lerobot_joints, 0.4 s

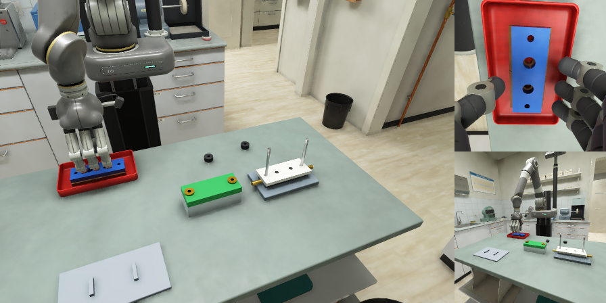R joints 3 22 -16 134 8 28 -38, 430 -114 74, 3 0 -100, 100 0 3, 60, tips 0 -43 176, 30 41 178, 0 40 178, -30 41 178. Torso joints 837. Base. Camera 1121 -7 545, -74 30 -60, 36 93 2
{"j1.pos": 2.8, "j2.pos": 21.9, "j3.pos": -15.7, "j4.pos": 133.7, "j5.pos": 8.1, "j6.pos": 28.0, "j7.pos": -38.3, "grip.pos": 39, "thumb_x.pos": 0.0, "thumb_y.pos": -42.9, "thumb_z.pos": 175.6, "index_x.pos": 30.3, "index_y.pos": 41.0, "index_z.pos": 178.4, "middle_x.pos": 0.0, "middle_y.pos": 40.5, "middle_z.pos": 177.8, "ring_x.pos": -30.3, "ring_y.pos": 40.9, "ring_z.pos": 178.0, "t1.pos": 837.4, "forward.pos": 0.0, "left.pos": 0.0, "turn_left.pos": 0.0}

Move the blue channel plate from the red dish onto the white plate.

{"j1.pos": 6.6, "j2.pos": 27.2, "j3.pos": -12.2, "j4.pos": 133.4, "j5.pos": 12.8, "j6.pos": 22.1, "j7.pos": -40.2, "grip.pos": 34, "thumb_x.pos": 0.0, "thumb_y.pos": -37.9, "thumb_z.pos": 175.6, "index_x.pos": 30.3, "index_y.pos": 36.0, "index_z.pos": 178.4, "middle_x.pos": 0.0, "middle_y.pos": 35.5, "middle_z.pos": 177.8, "ring_x.pos": -30.3, "ring_y.pos": 35.9, "ring_z.pos": 178.0, "t1.pos": 837.4, "forward.pos": -0.1, "left.pos": 0.0, "turn_left.pos": 0.0}
